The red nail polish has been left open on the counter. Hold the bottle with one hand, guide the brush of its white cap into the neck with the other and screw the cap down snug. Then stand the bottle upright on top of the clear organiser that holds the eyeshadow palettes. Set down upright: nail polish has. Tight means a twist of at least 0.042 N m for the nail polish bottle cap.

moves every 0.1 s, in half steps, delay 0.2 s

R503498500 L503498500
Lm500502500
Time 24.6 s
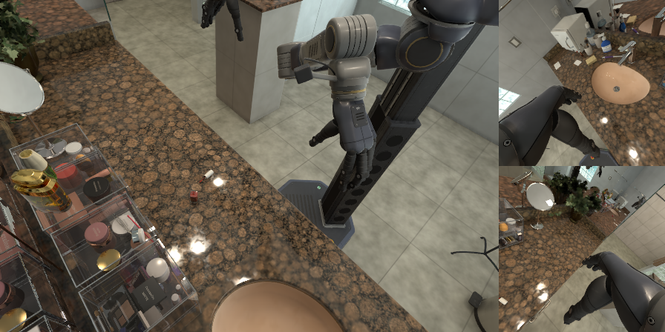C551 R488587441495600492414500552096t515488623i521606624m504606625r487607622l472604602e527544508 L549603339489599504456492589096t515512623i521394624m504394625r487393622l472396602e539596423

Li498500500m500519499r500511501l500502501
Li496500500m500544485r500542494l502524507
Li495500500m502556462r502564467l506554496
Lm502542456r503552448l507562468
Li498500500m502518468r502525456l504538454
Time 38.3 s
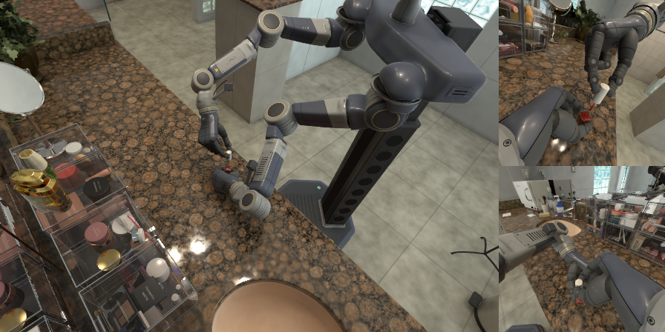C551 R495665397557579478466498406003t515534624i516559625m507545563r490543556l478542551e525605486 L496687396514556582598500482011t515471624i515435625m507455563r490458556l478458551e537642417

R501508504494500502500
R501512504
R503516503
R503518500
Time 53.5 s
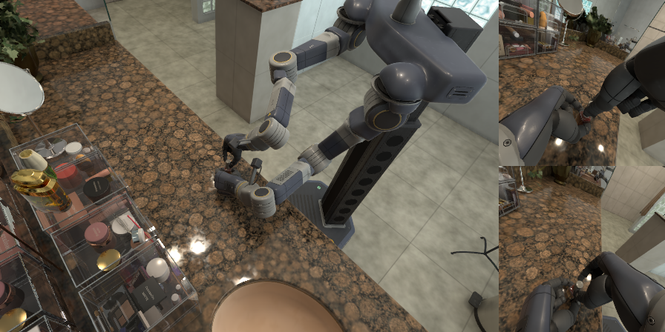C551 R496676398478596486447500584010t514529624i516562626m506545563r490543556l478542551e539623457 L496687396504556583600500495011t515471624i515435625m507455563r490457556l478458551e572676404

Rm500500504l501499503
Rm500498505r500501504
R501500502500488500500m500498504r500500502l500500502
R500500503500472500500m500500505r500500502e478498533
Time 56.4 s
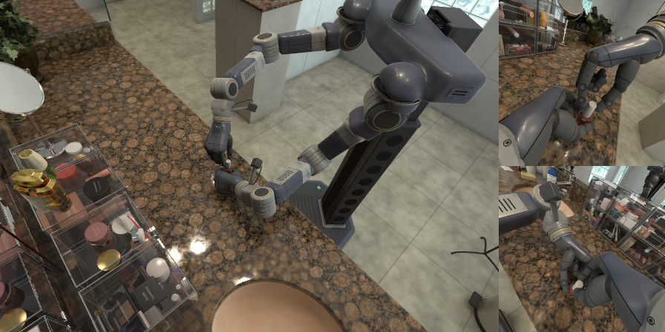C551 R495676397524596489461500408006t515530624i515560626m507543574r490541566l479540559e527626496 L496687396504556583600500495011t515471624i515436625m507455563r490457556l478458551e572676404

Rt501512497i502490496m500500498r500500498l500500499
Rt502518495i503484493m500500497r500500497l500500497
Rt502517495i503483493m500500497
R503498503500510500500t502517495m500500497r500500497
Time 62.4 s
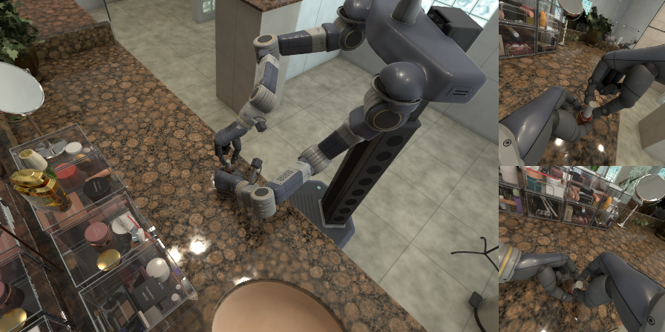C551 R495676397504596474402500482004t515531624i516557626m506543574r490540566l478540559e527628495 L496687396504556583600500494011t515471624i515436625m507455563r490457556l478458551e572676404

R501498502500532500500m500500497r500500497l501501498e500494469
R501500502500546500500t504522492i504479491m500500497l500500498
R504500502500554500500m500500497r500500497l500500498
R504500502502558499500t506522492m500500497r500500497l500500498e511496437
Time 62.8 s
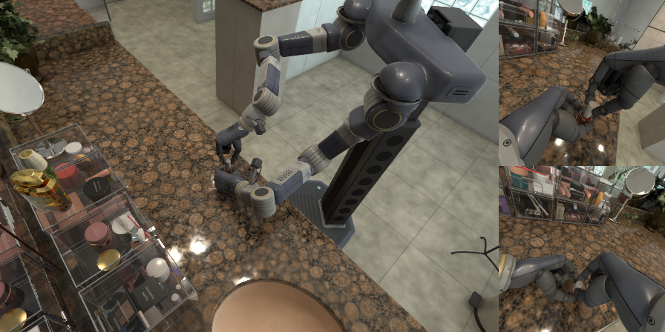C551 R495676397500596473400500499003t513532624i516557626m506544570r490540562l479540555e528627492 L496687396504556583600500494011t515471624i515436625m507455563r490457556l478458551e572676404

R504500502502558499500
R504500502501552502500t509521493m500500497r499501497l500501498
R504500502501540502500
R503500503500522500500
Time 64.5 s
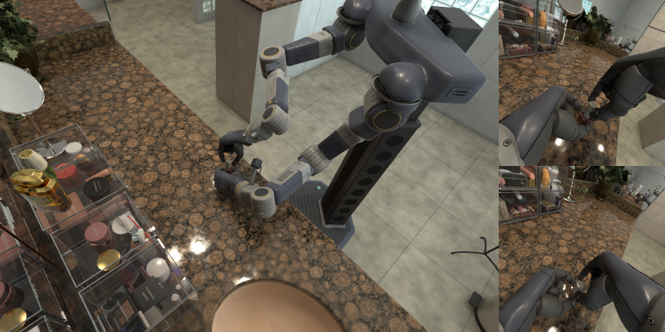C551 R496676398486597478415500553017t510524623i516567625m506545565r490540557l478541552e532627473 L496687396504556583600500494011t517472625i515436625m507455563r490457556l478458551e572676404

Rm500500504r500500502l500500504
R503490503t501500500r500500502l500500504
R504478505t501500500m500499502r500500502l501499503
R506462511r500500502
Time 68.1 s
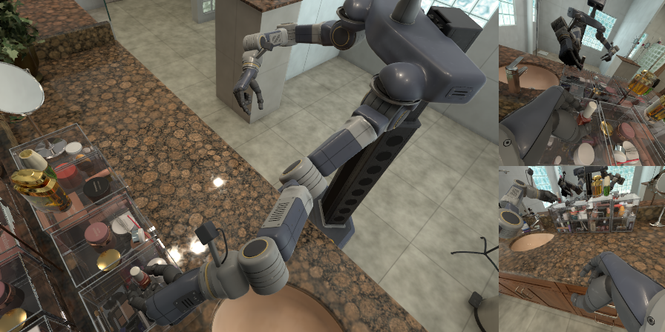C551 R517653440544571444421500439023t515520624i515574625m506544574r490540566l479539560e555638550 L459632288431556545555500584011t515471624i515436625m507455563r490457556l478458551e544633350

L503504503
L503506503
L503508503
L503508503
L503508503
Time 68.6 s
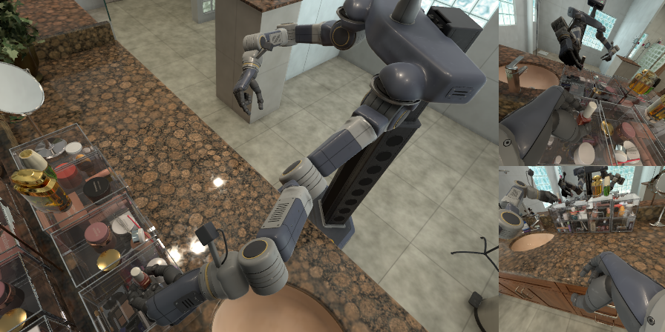C551 R517653440544571444421500439023t515520624i515574625m506544574r490540566l479539560e555638550 L459633288431556545555500584011t515471624i515436625m507455563r490457556l478458551e544634350

L503506503
L504504502
L503502500
hold
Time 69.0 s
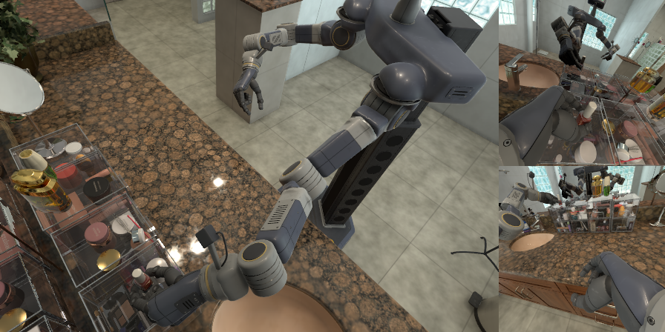C551 R517653440544571444421500439023t515520624i515574625m506544574r490540566l479539560e555638550 L459635288431556545555500584011t515471624i515436625m507455563r490457556l478458551e544635351

L503500503
hold
hold
Lt501477492i504523491
Lt500492498i501508498
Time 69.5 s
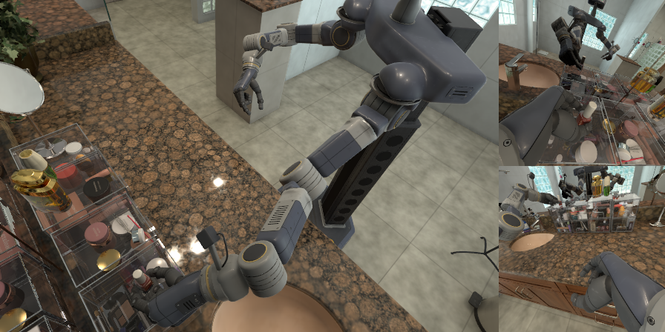C551 R517653440544571444421500439023t515520624i515574625m506544574r490540566l479539560e555638550 L459636288430556545554500584011t515471624i515436625m507455563r490457556l478458551e545635351

Lt500501500i500499500
Lt500502500i500498500
Lt500503500i500497500
Lt500504500i500496500
Lt500512500i500488500m500501505r500502503l500502504
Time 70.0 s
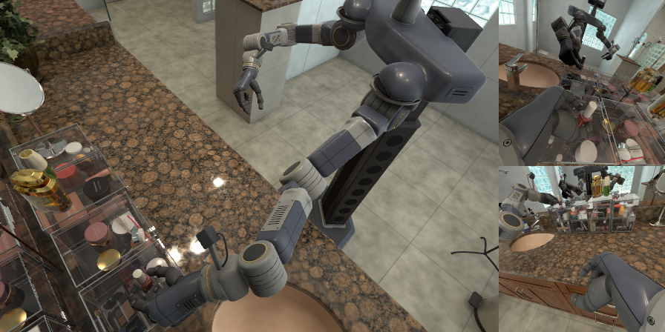C551 R517653440544571444421500439023t515520624i515574625m506544574r490540566l479539560e555638550 L459636288431556545555500584015t516474625i515434625m507455563r490457556l478458551e545635351

Lt500512500i500488500m500500506r500501503l500501503
Lm500500506r500502507l501502506
Lm500500506r500500504
Lt500501500r500500504l500500503
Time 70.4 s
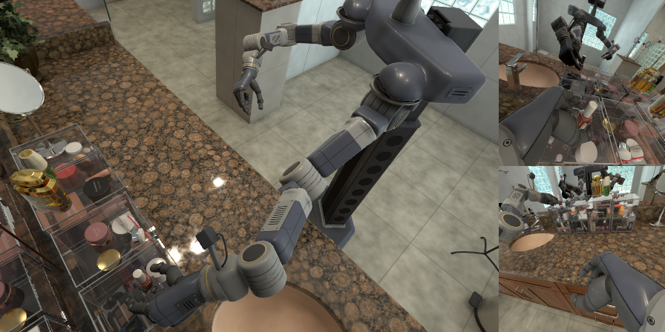C551 R517653440544571444421500439023t515520624i515574625m506544574r490540566l479539560e555638550 L459636288431556545555500584031t515485625i515422625m507456568r490458559l478460553e545636351

Lm500501504r500500502l500500502
L504496502r500500502
L510490497l501501502
L522482492r500501501l501500501
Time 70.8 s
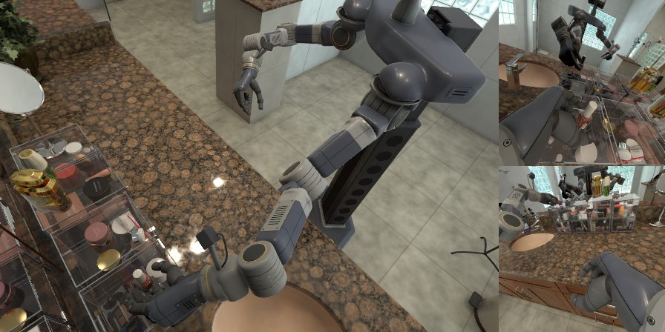C551 R517653440544571444421500439023t515520624i515574625m506544574r490540566l479539560e555638550 L459636288431556545555500584034t515487625i515420625m507456573r490459564l478460558e545635351

L540470488r500501501l501500501
L554462487
L566458493r500500501
L574458502r500500501
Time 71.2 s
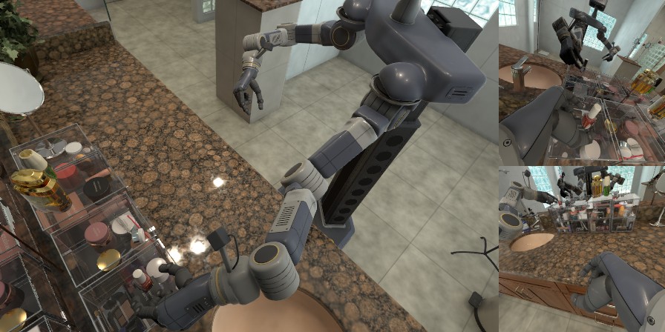C551 R516653440544571444421500439023t515520624i515574625m506544574r490540566l479539560e555638550 L465632285430556545554500584034t515487625i515420625m507457574r490459565l479461559e545635349

L576460511
L571464517
L555474517
L537482514
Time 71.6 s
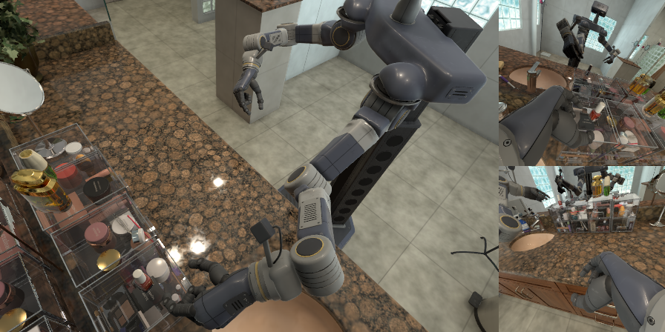C551 R517653440544571444421500439023t515520624i515574625m506544574r490540566l479539560e555638550 L481623286430556545554500584034t515487625i515420625m507457574r490460566l479461559e548637348

L520490509
hold
hold
hold
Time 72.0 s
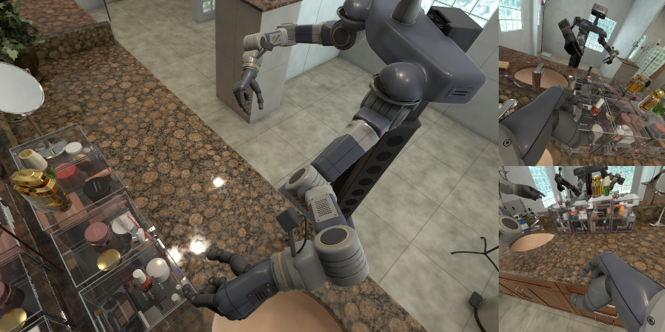C551 R517653440544571444421500439023t515520624i515574625m506544574r490540566l479539560e555638550 L487620288430556545554500584034t515487625i515420625m507457574r490460566l479461559e549638348

hold
hold
hold
hold
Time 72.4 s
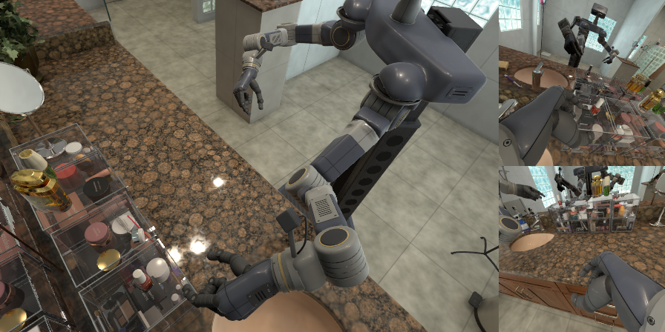C551 R517653440544571444421500439023t515520624i515574625m506544574r490540566l479539560e555638550 L487620288431556545555500584034t515487625i515420625m507457574r490460566l479461559e549638348

hold
hold
hold
hold
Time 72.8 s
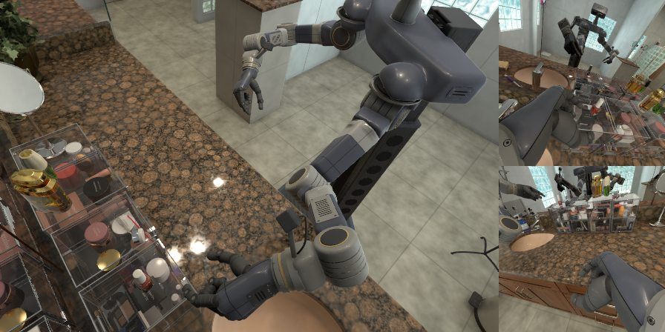C551 R517653440544571444421500439023t515520624i515574625m506544574r490540566l479539560e555638550 L487620288431556545555500584034t515487625i515420625m507457574r490460566l479461559e549638348

done
